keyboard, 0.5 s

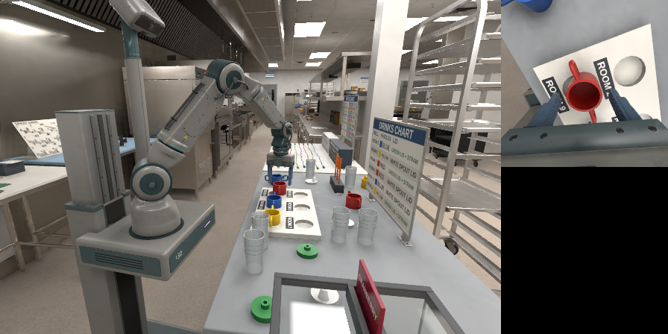R 126 346 1053, 0 100 0, 92 0 -39, 77. Base. Camera 422, 0 26 97, 100 0 0

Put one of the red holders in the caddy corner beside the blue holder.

> f23
